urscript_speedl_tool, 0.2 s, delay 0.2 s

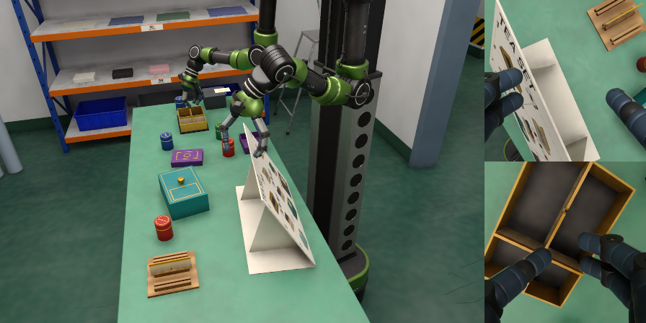R -271 761 1697, -4 98 18, 68 -11 73, 22, tips 0 -20 145, 12 19 147, -12 19 146. L -24 532 882, -14 93 -35, -92 1 38, 72, tips 0 45 145, 12 -44 147, -12 -44 147. Base. Camera 867, -2 54 84, 100 5 0

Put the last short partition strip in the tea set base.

speedl(in_tool([-0.027, -0.003, -0.001, 0.12, 0.03, -0.70]), a=5) # right
rq_move(210) # right
set_thumb([0.000, 0.000, 0.000]) # right
set_index([0.000, 0.000, 0.000]) # right
set_middle([0.000, 0.000, 0.000]) # right
speedl(in_tool([0.000, 0.000, 0.000, 0.00, 0.00, 0.00]), a=5) # left
rq_move(110) # left
set_thumb([0.000, 0.000, 0.000]) # left
set_index([0.000, 0.000, 0.000]) # left
set_middle([0.000, 0.000, 0.000]) # left
set_base([0.000, 0.000, 0.00])
